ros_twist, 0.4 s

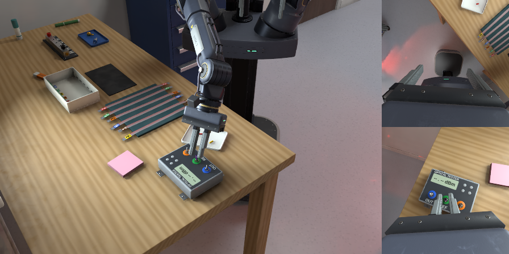R 778 -48 872, 52 -15 -84, -28 -96 0, 15. L 368 85 1111, 0 0 -100, 0 -100 0, 110. Camera 1536 107 1597, -75 -17 -63, -20 98 -3

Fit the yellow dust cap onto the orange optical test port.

right_twist: {linear: {x: -0.157, y: 0.034, z: 0.069}, angular: {x: -0.02, y: -0.01, z: -0.50}}
right_gripper: {position: 0.015}
left_twist: {linear: {x: 0.000, y: 0.000, z: 0.000}, angular: {x: 0.00, y: 0.00, z: 0.00}}
left_gripper: {position: 0.110}
